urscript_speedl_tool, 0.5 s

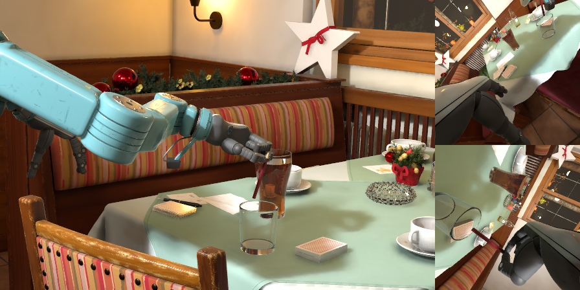R 110 316 1377, 79 35 -51, 53 3 85, 0, tips 18 37 106, 19 54 108, 7 44 68. L -338 379 1505, -4 100 -2, -79 -4 -61, 96, tips 15 12 123, 21 -106 124, 4 -106 125. Camera 508, 0 21 98, 100 -2 0

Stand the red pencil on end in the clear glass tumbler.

speedl(in_tool([0.041, 0.004, 0.015, 0.00, 0.00, 0.00]), a=5) # right
rq_move(254) # right
set_thumb([0.000, 0.000, 0.000]) # right
set_index([0.000, 0.000, 0.000]) # right
set_middle([0.000, 0.000, 0.000]) # right
speedl(in_tool([0.000, 0.000, 0.000, 0.00, 0.00, 0.00]), a=5) # left
rq_move(0) # left
set_thumb([0.000, 0.000, 0.000]) # left
set_index([0.000, 0.000, 0.000]) # left
set_middle([0.000, 0.000, 0.000]) # left
